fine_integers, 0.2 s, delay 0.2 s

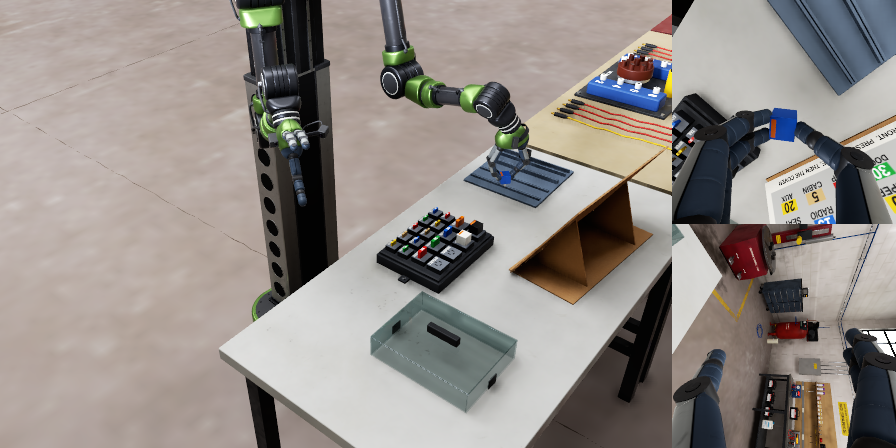R 504 -469 1258, 85 -49 -17, 15 -8 99, 126, tips 0 -75 146, 12 74 147, -12 74 147. L 537 233 957, -3 -3 -100, 66 75 -4, 22, tips 0 18 144, 12 -21 146, -12 -20 146. Base. Camera 1425 -1189 1966, -61 54 -58, 68 73 -4
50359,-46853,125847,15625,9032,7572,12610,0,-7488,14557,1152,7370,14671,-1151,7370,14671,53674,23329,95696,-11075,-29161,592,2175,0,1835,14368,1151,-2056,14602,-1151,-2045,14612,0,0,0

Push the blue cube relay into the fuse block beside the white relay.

50351,-46882,125842,15630,9047,7569,12610,0,-7483,14560,1151,7360,14675,-1152,7360,14675,55815,12244,95645,-14984,-27355,747,717,0,-265,13468,1151,44,13802,-1152,53,13815,-2,-3,1
